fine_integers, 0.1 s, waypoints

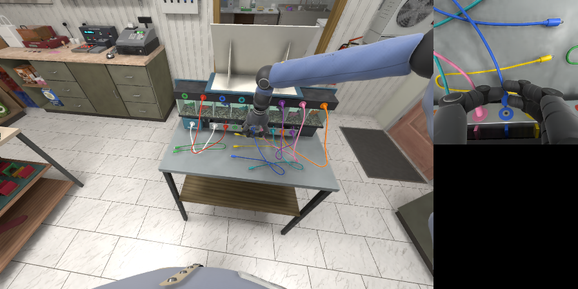R 829 -112 62, 11 -1 -99, 11 99 1, 1, tips 0 -14 159, 15 4 160, -15 13 161. Base. Camera 137 5 707, 68 9 -73, 13 -99 0
82913,-11235,6226,1703,30238,19,50,0,-1448,15893,1517,370,16008,-1517,1334,16084,0,0,0

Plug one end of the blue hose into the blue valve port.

83584,-10974,6486,1782,30167,19,0,0,288,14739,1517,-915,15117,-1517,-313,15165,-9,0,4
